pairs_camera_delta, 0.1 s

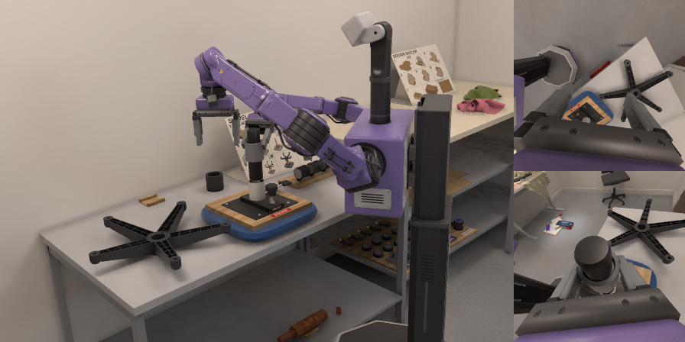R -10 -94 2059, -24 82 -52, -94 -6 34, 65. L -107 -84 1613, 6 94 34, -98 0 18, 94. Base. Camera 1600, -6 -94 -34

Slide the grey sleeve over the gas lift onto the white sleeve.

R: position x=+4 y=+52 z=+19 rotation rx=+0.3 ry=+0.0 rz=-0.1 grip=-4 | L: position x=+0 y=+0 z=+0
